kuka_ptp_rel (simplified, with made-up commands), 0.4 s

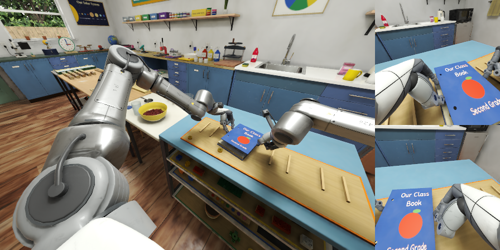R joints 91 36 -79 91 -117 72 -56, 659 55 64, 9 49 -87, 83 -52 -21, 0, tips 22 48 87, 18 53 135, 6 47 81, -11 36 72. L joints 99 71 -120 110 60 -9 87, 689 211 64, -7 -50 -86, -99 14 0, 18, tips 15 -26 134, 16 -75 135, 7 -47 81, -11 -35 73. Torso joints 575. Base. Camera 124 57 489, 63 50 -60, 62 -78 0

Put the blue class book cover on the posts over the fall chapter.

R: PTP_REL {A1 -0.44, A2 -1.23, A3 -0.37, A4 -0.69, A5 -0.87, A6 -0.22, A7 0.65}
L: PTP_REL {A1 -1.05, A2 0.06, A3 -0.17, A4 -0.64, A5 0.19, A6 1.14, A7 -1.19}
L: GRIP(18.8)
